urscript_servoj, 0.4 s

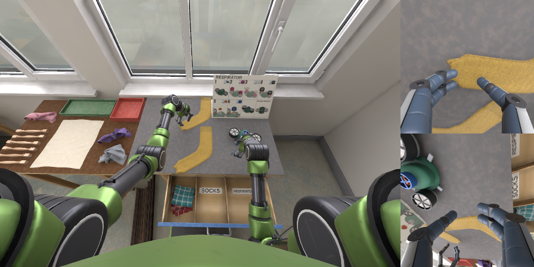R joints 1 -16 129 -2 -62 -159, 465 -201 881, 24 20 -95, -94 29 -17, 36, tips 0 -27 145, 12 26 146, -12 26 146. L joints -5 35 56 33 -67 122, 708 107 808, 0 0 -100, 56 -83 0, 35, tips 0 27 145, 12 -26 146, -12 -26 146. Torso joints 609. Base. Head 0 57. Camera 103 0 1601, 54 0 -84, 0 -100 0
servoj([0.0123, -0.2746, 2.2584, -0.0324, -1.0771, -2.7732]) # right
rq_move(182) # right
set_thumb([0.000, -0.027, 0.145]) # right
set_index([0.012, 0.026, 0.146]) # right
set_middle([-0.012, 0.026, 0.146]) # right
servoj([-0.0940, 0.6143, 0.9701, 0.5706, -1.1642, 2.1361]) # left
rq_move(184) # left
set_thumb([0.000, 0.027, 0.145]) # left
set_index([0.012, -0.026, 0.146]) # left
set_middle([-0.012, -0.026, 0.146]) # left
set_torso([0.609])
set_base([0.000, 0.000, 0.0000])
set_head([0.0017, 0.9992])

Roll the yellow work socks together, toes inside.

servoj([-0.0927, 0.6241, 0.9394, 0.5808, -1.1568, 2.1102]) # left
rq_move(183) # left
